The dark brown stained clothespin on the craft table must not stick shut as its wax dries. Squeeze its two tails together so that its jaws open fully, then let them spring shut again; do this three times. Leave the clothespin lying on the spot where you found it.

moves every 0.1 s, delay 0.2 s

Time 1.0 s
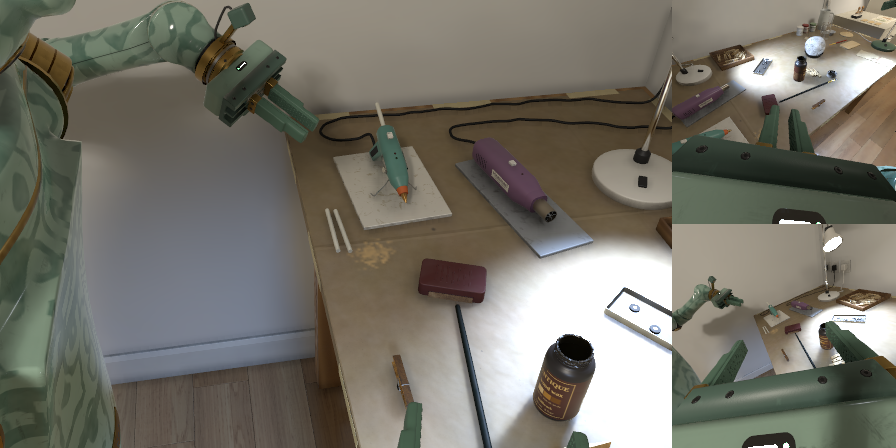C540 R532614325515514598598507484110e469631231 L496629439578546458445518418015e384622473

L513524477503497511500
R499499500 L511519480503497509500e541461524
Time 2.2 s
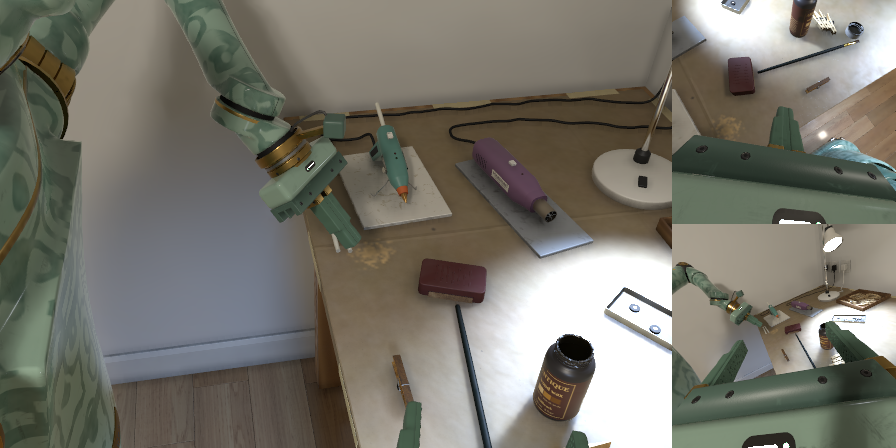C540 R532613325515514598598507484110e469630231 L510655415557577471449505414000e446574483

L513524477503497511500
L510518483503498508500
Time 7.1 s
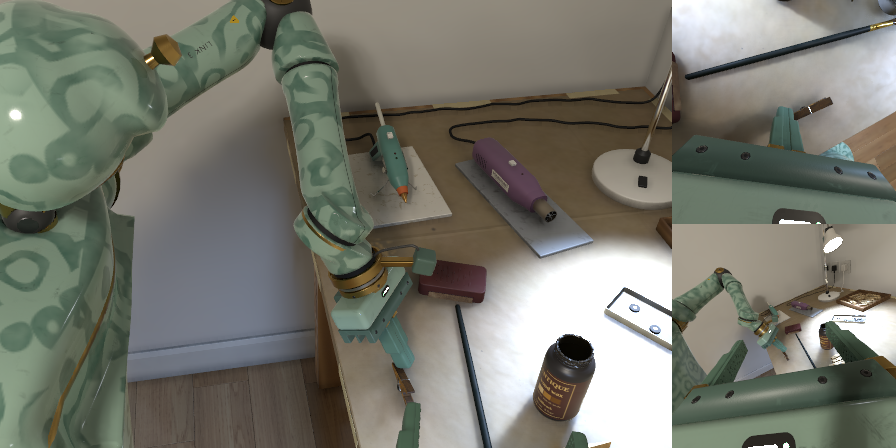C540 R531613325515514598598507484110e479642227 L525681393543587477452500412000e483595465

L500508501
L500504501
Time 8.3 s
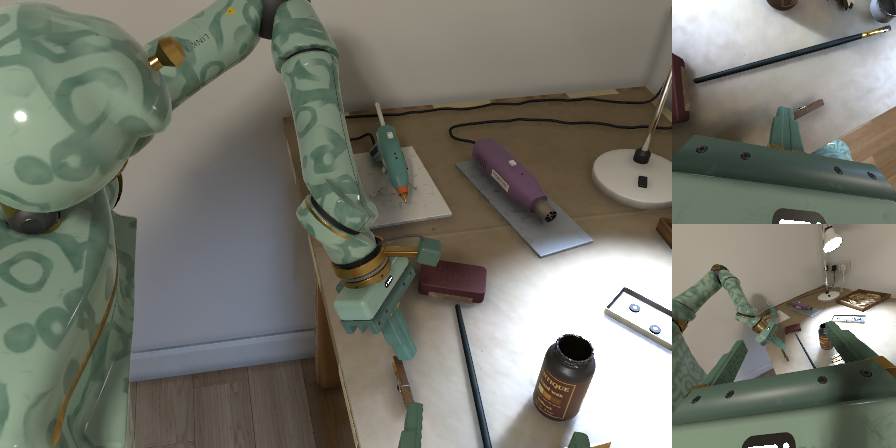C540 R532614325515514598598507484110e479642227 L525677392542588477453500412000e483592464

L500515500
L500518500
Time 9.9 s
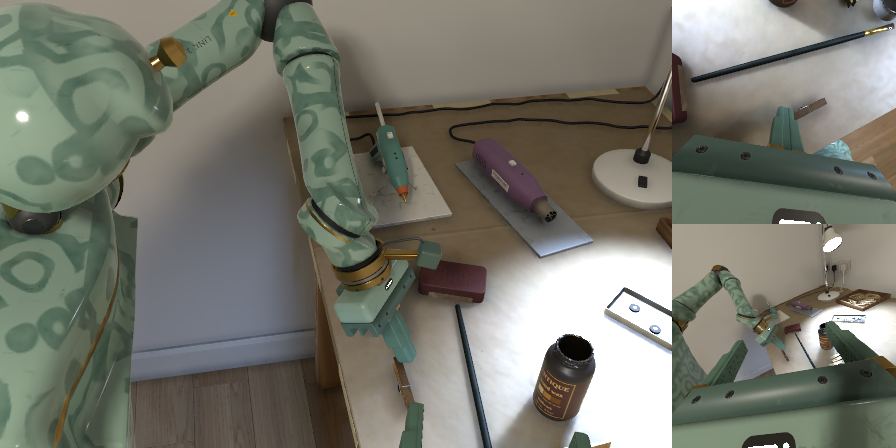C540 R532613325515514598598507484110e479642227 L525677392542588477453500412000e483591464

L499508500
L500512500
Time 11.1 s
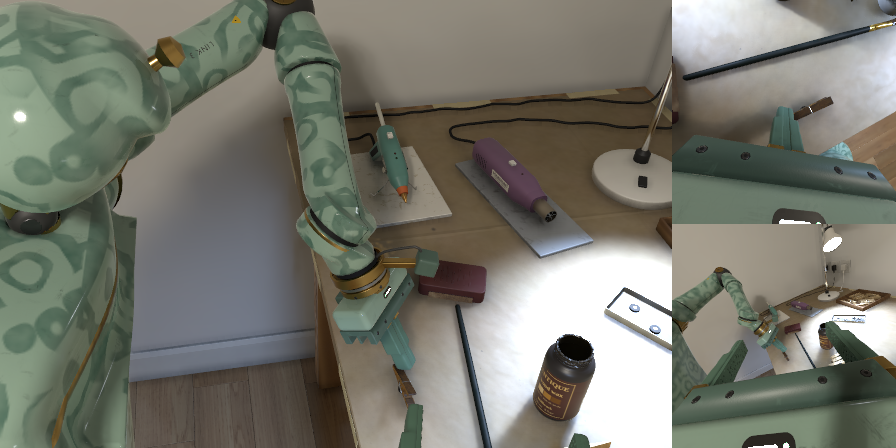C540 R532614325515514598598507484110e479642227 L525680392542588477452499412000e484594464

L500494500
L500491500
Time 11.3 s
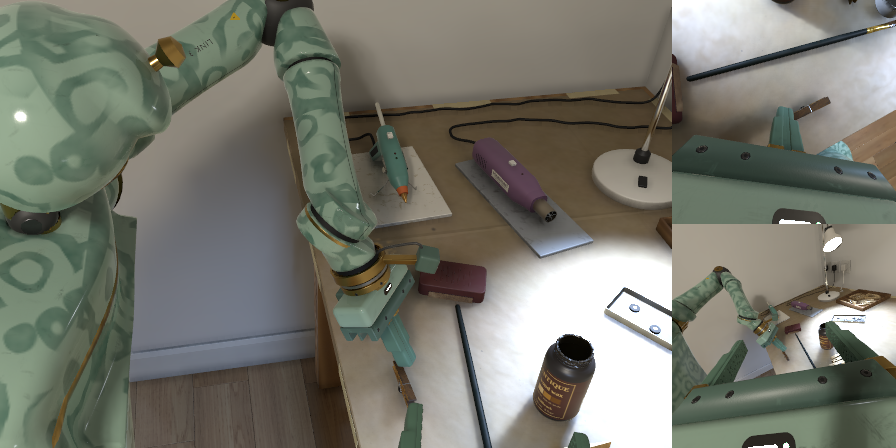C540 R532614325515514598598507484110e479642227 L525679392542588477453500412000e483593464

L499485501501500500533
L496476502
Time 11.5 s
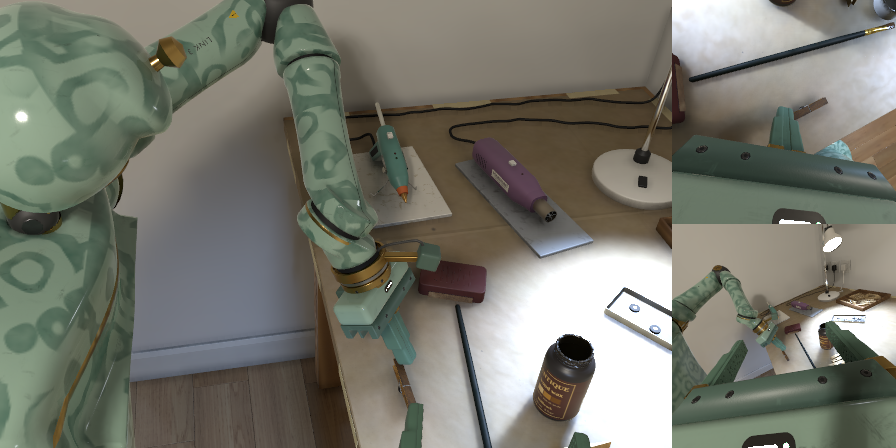C540 R532614325515514598598507484110e479642227 L526677392542588477453500412000e483592464

L494468503500500500540e485482508
L489460505499500500540e476480513
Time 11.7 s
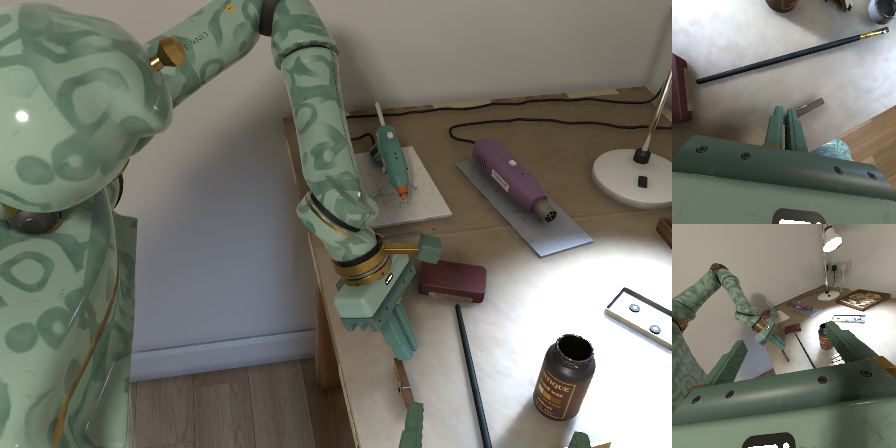C540 R532614325515514598598507484110e479642227 L525673393542588478453500412033e481588464

L485457507500500500540e472476513
L484459508500500500537e471479511
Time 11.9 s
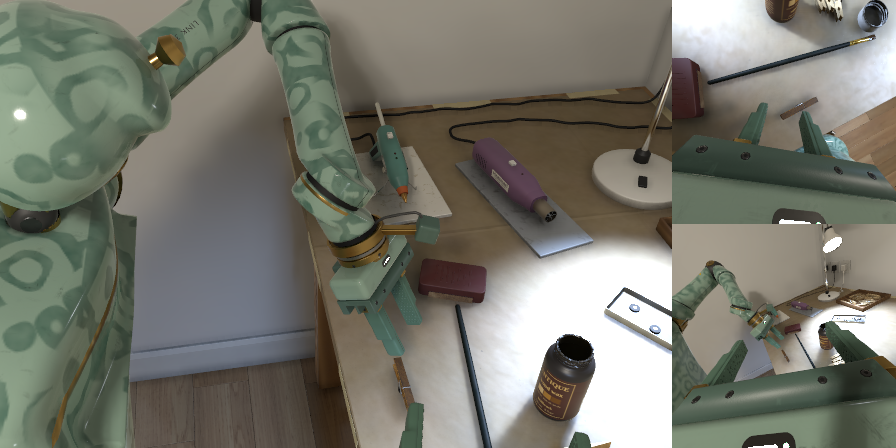C540 R532613325515514598598507484110e479642227 L523664394542588477453500412073e476584467

L484463508e472484510
L486472507
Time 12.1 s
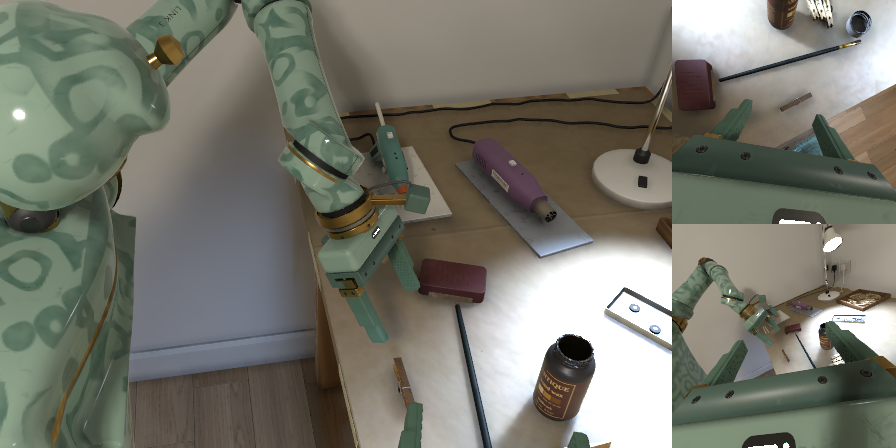C540 R532614325515514598598507484110e479642227 L519655396542588478453500412110e470579469

L490481505
L495490502
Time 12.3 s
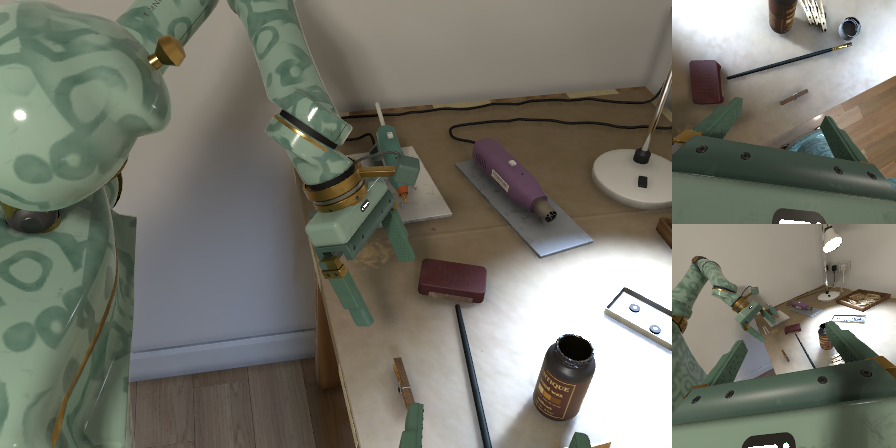C540 R532613325515514598598507484110e479642227 L516648397542588478453500412110e464576472

hold
hold
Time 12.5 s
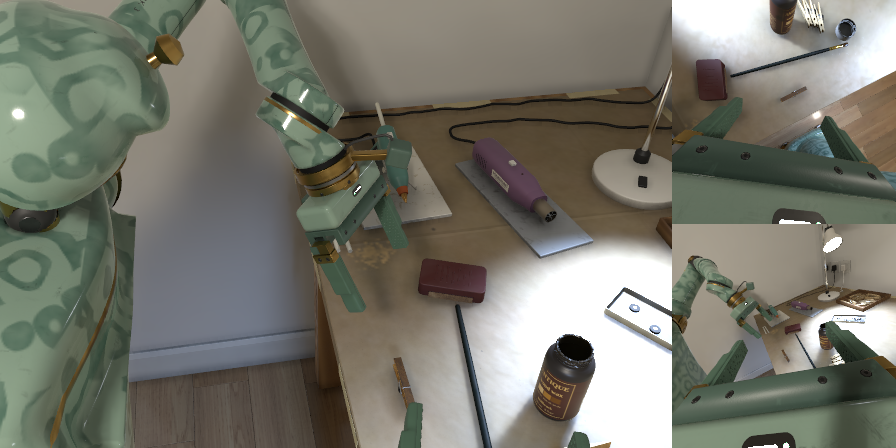C540 R532614325515514598598507484110e479642227 L515646398542588478453500412110e462575472

hold
hold
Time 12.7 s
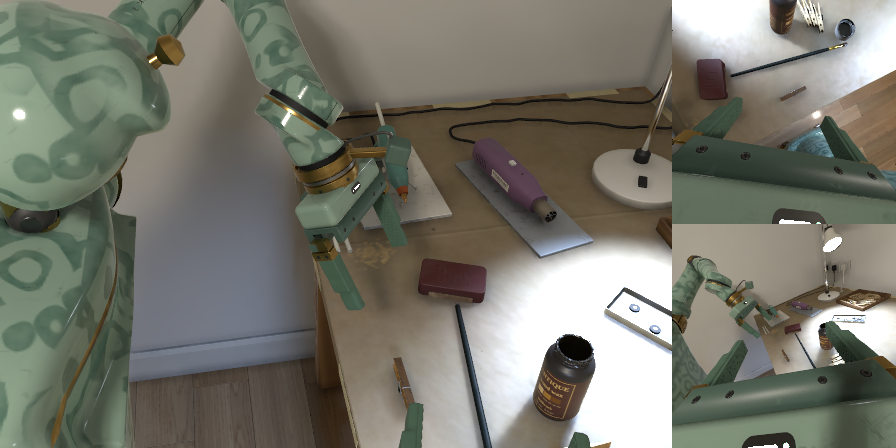C540 R532614325515514598598507484110e479642227 L515646398542588478453500412110e462575472

hold
hold
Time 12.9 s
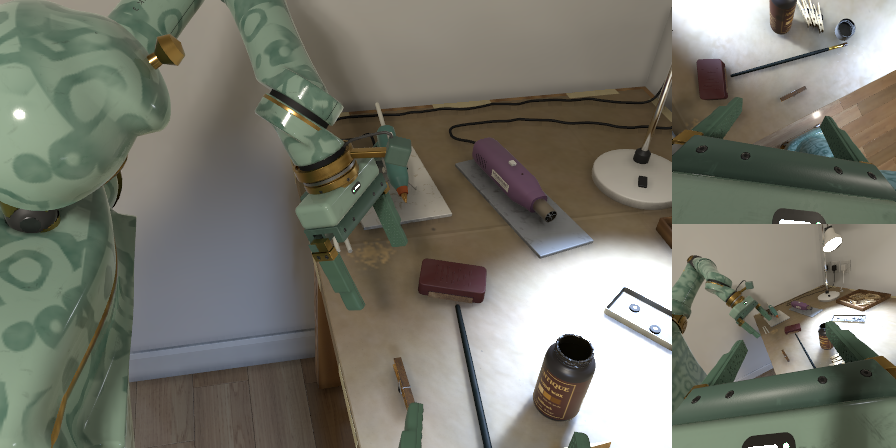C540 R532614325515514598598507484110e479642227 L515646398542588478453500412110e462575472

hold
hold
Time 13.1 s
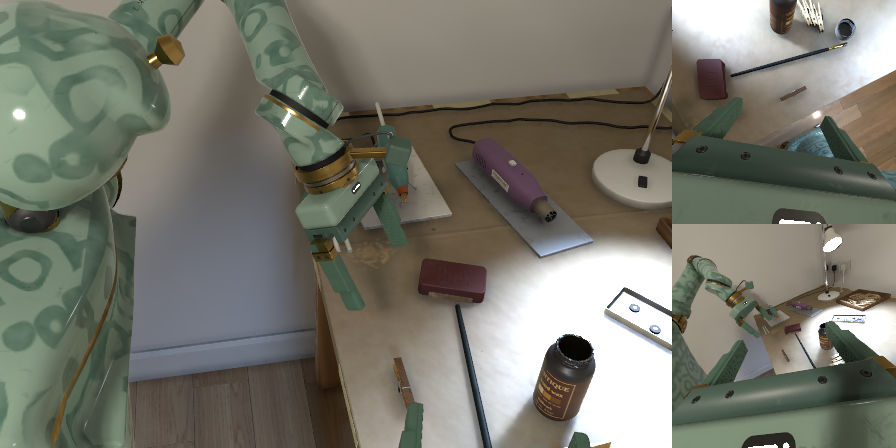C540 R532614325515514598598507484110e479642227 L515646398542588478453500412110e462575472

hold
hold
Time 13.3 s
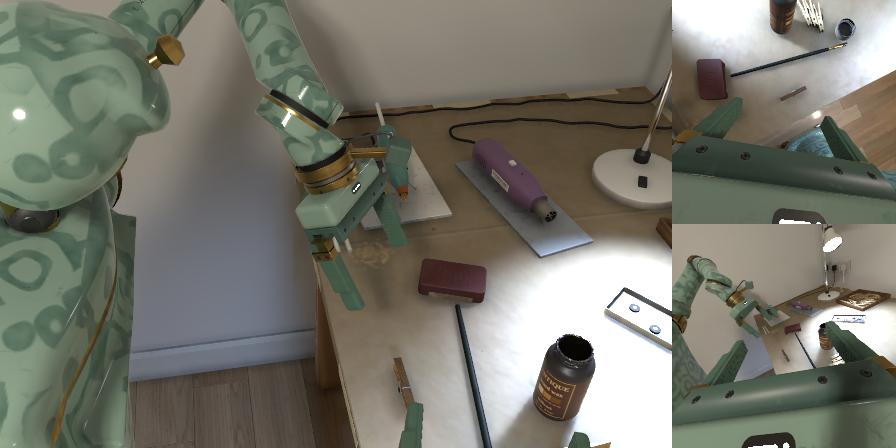C540 R532614325515514598598507484110e479642227 L515646398542588478453500412110e462575472

hold
hold
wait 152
done
